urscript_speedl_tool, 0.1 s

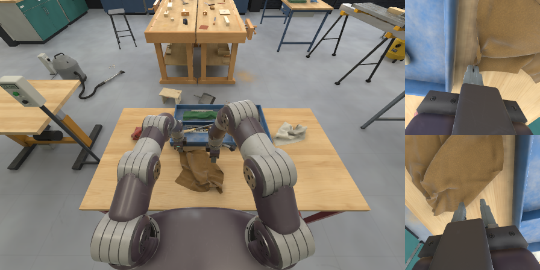R 63 784 450, 0 100 1, 8 -1 100, 35. L -137 849 541, 0 100 0, 0 0 -100, 2. Base. Head 0 52. Camera 1678, 0 79 61, 100 0 0

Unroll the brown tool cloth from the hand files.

speedl(in_tool([0.004, 0.000, 0.022, 0.01, -0.01, 0.68]), a=5) # right
rq_move(159) # right
speedl(in_tool([0.000, 0.000, 0.000, 0.00, 0.00, 0.00]), a=5) # left
rq_move(255) # left
set_base([0.000, 0.000, 0.00])
set_head([0.00, 0.00])
